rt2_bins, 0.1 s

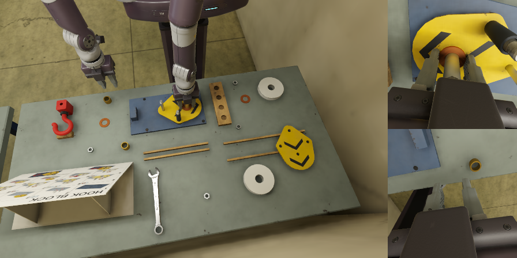R 266 -332 147, -1 1 -100, 0 -100 -1, 32. L 338 -52 36, 0 -1 -100, 3 -100 1, 42. Base. Camera 788 -87 816, -39 6 -92, 15 99 0

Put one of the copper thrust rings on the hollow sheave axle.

0 128 128 128 128 128 128 168 128 128 128 128 128 128 102 128 128 128
